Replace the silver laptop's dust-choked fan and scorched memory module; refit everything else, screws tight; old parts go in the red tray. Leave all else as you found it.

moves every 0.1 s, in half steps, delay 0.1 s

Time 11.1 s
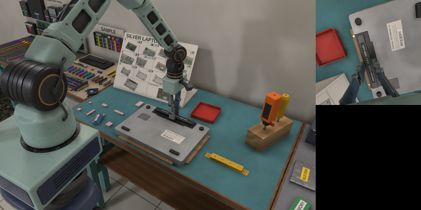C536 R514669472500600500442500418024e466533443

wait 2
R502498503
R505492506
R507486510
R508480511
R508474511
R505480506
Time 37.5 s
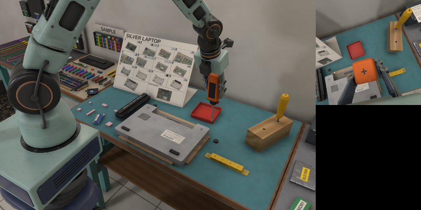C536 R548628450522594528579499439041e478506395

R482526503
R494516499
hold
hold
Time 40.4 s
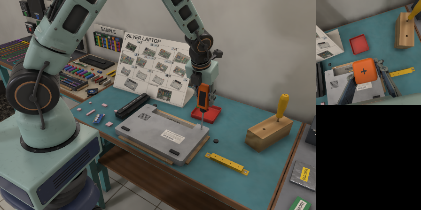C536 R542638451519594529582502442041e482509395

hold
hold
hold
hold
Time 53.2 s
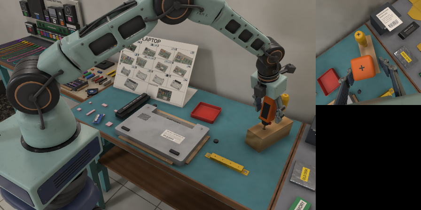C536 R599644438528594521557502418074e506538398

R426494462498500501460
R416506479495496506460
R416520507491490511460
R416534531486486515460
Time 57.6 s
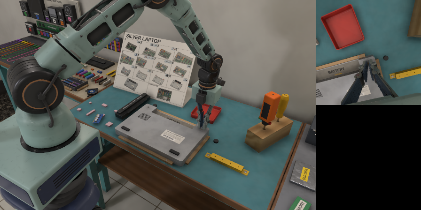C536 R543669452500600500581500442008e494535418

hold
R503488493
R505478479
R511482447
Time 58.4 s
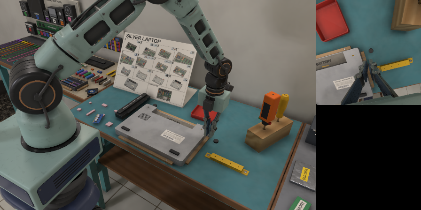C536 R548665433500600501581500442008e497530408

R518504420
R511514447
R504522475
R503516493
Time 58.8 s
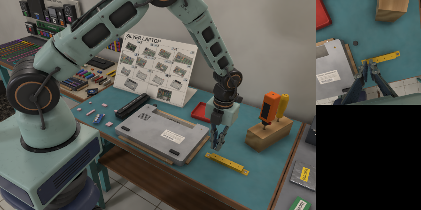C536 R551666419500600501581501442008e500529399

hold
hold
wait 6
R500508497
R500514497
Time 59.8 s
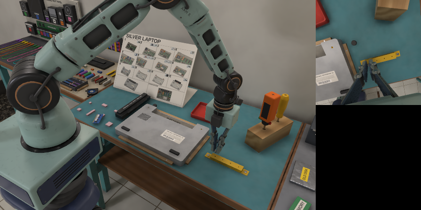C536 R551668418500600500581500442008e501530399

R502514499500498500500
R502510499
R500506500
hold
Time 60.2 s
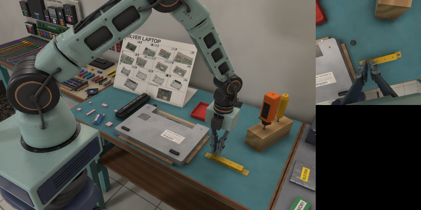C536 R551671418500600500582500443008e502532399

hold
R500500500
hold
R500502500
R500504500
R500506500
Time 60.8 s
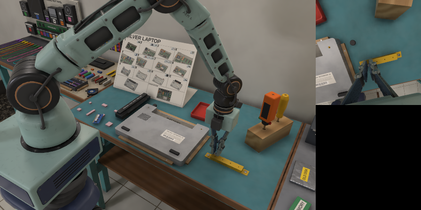C536 R551671418500600500582500443008e502532399

R500506500
R500506500
R502506499
hold
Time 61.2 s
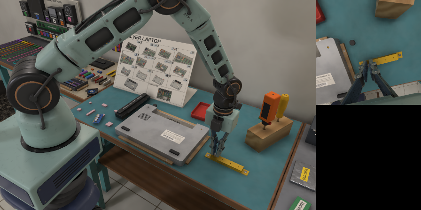C536 R551673418500600500582500443008e503533399

R500502500
hold
hold
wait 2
R500502500500500500512
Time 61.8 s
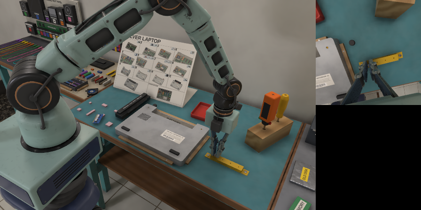C536 R552673418500600500582500443008e503534399

hold
hold
hold
hold
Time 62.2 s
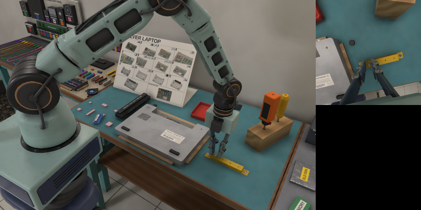C536 R552674418500600500582500443020e503534399

hold
hold
hold
R498480501
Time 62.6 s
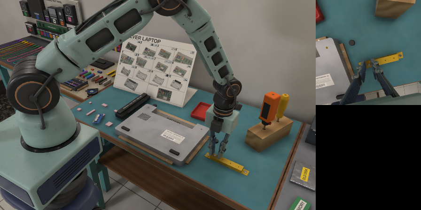C536 R552674418500600500582500443020e503534399

R496460505500500500503
R487450517
R472456530500502500500
R456472552
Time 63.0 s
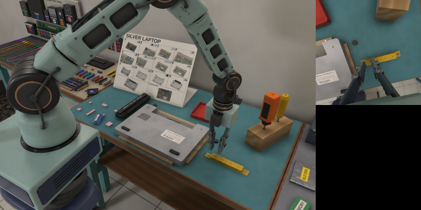C536 R550667419500600500582500443023e500529399

R439490569500502500500
R430500581498502501500
R430500581498502501500
R430500581500504500500
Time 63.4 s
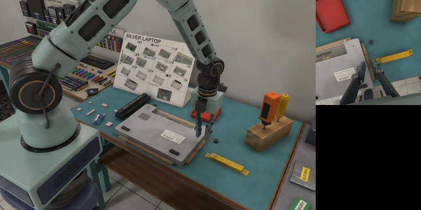C536 R538663433500600500581500441023e492524408

R429500579
R430500581
R428500582501502502500
R432500579501504502500
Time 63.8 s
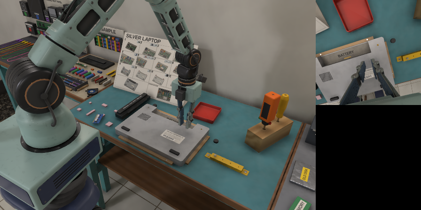C536 R524663448500600500580499440023e483522419

R432500579
R430502581500502500500
R428502582500504500500
R430500581
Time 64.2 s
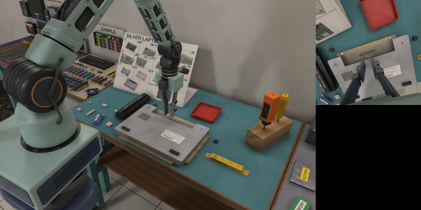C536 R507663468500600500578500438023e473523430

R430500581500502500500
R434502575
R441506565501502502500
R462512543
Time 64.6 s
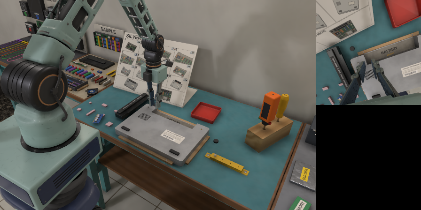C536 R491663485500600499577499436023e462526439

R482518520
R495514506
R500504503
R500500500
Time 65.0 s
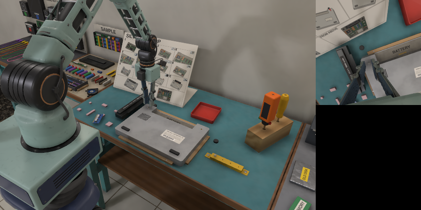C536 R486666492500600500577500436023e460529443

hold
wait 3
R500508500500504500500
R502514499499506498500
R502516499500504497500
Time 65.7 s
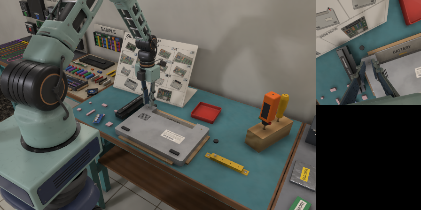C536 R486666492500600500576500436023e460530443

R500514500502504499500
R499508498
hold
R500500500500500500490
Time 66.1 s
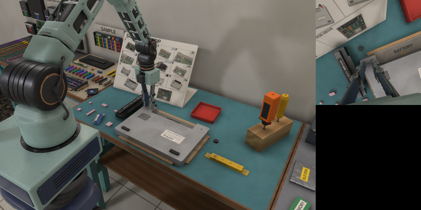C536 R486670491500600500574500433023e460531445

R500500500500500500490
R500500500500500500490
R500500500500500500484
hold
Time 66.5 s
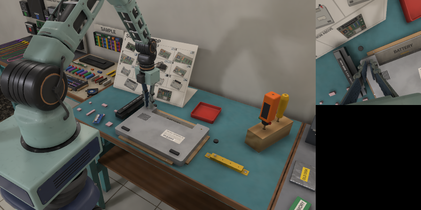C536 R486670491500600500574500433013e460531445

hold
hold
hold
hold
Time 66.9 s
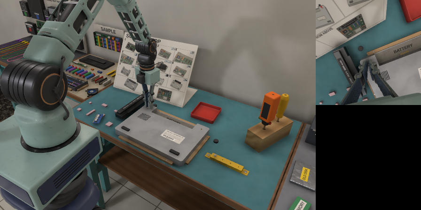C536 R486670491500600500574500433007e460531445

R500500500500496500500
R498498501500492500500
R498496501500488500500
R498496501500486500500
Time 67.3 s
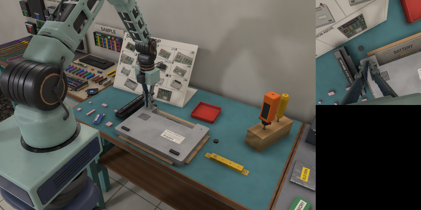C536 R486670491501600500575500434007e460531444

R498496501500488500500
R498498501500492500500
R498498501501496502500
hold
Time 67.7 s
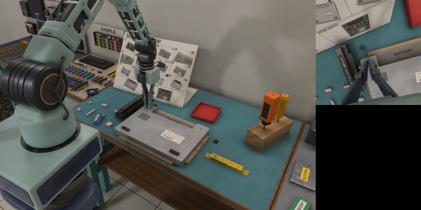C536 R486669491501600500581499441007e460531444

hold
R504486495
R514476485
R538482460
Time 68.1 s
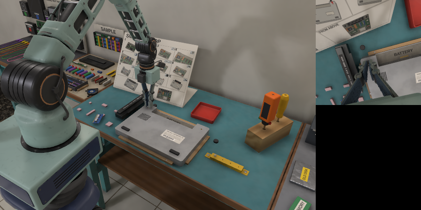C536 R486669491500600500582500442007e461529443

R559494438
R569500425
R570500419
R571498421
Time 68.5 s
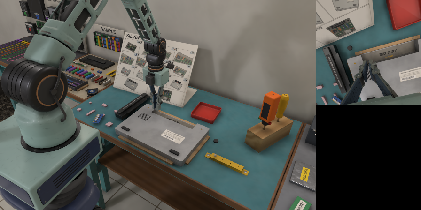C536 R497665479500600501581500442007e468526436

R573500420497500500500
R573500417
R573500420
R573500420
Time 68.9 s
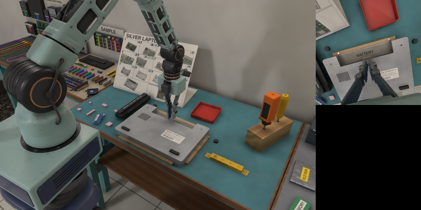C536 R513665462500600500582500442007e478524426

R571500421
R573500420
R572500423
R572500423
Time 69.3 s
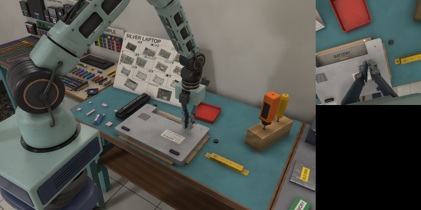C536 R529665444500600500582500442007e488524415

R573500420
R571500421
R571500421
R566502427
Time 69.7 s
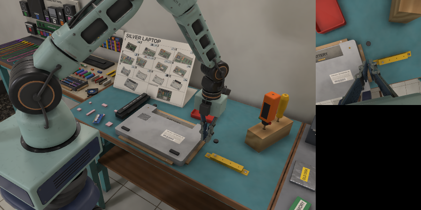C536 R545665427500600500582500442007e497527404

R557504439500500497500
R536514461
R516520481
R505514496
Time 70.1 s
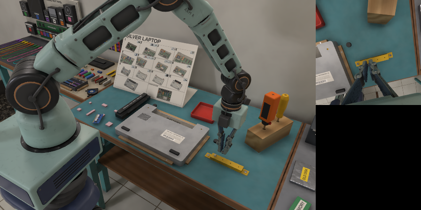C536 R557667414500600500581500442007e503531395

R500506500500500500500
R500500500
hold
hold
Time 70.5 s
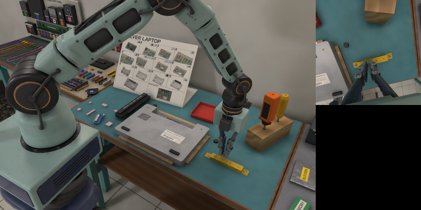C536 R558668413501600500582500442007e504533395

hold
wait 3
R499508498
R499514498498500501500
R500514500
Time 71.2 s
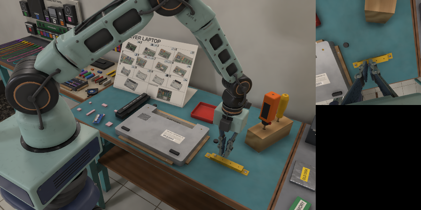C536 R558669413501600500582500442007e504533395

R501510502
hold
hold
hold
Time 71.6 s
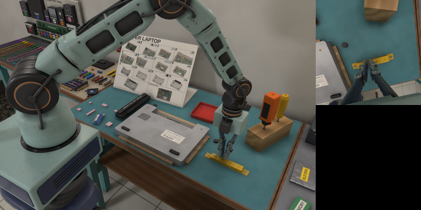C536 R558671413500600500582500442007e505535396

R500502500
R500504500
R500506500
R500506500
R500508500
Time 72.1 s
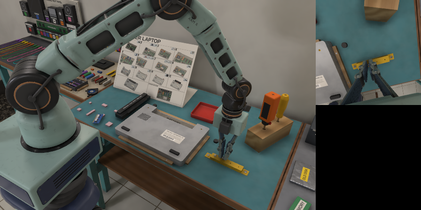C536 R558672413500600500582500442007e505535396

R500506500
R500504500
hold
hold
hold
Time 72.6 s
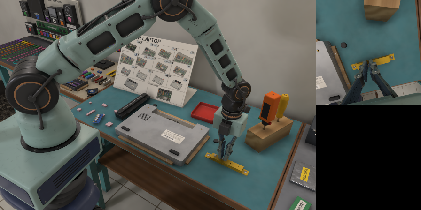C536 R558673413500600500582500442007e505536396

R500502500501500502513
hold
hold
hold
hold
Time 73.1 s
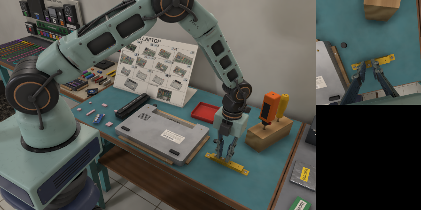C536 R558673413499600500582501442020e506536396

hold
hold
hold
hold
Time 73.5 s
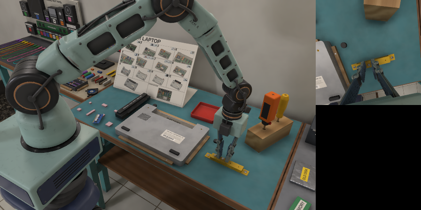C536 R558673413499600500582501442020e506536396

R500480500
R497462507500500500540
R490458524500500500540
R481466546500500500540
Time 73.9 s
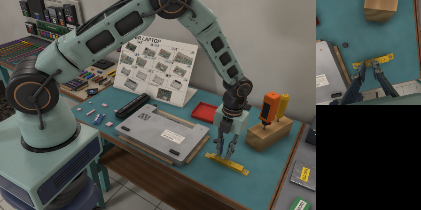C536 R557669414500600500582500442021e504534395

R467480571500500500540
R457494588500500500531
R456500596
R458502595
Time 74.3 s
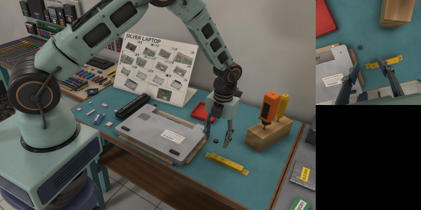C536 R551665428500600500582500442071e499530403

R459504589
R465506577
R476512549500500500500
R489518523
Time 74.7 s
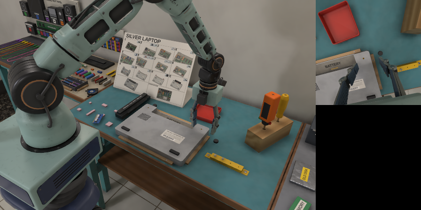C536 R543665445500600500582500442074e494531415

R497514507
hold
R500500500
hold
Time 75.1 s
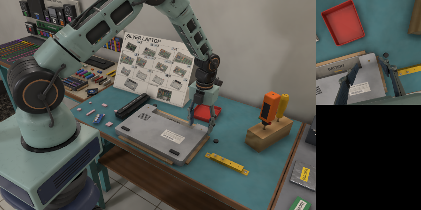C536 R540668450500600500581500442074e493533418

hold
R500508500
R502518499
R502522499
